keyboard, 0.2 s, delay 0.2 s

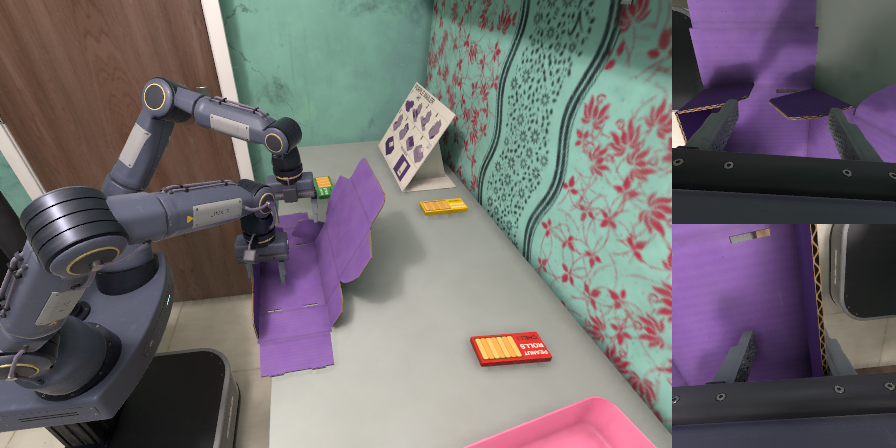R -184 587 609, -1 100 0, -100 -1 -7, 57. L -125 516 754, 2 100 1, 100 -3 7, 89. Base. Camera 1402, -3 58 81, 100 4 0

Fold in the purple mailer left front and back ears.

L> a8 f3 s2 e2 x5
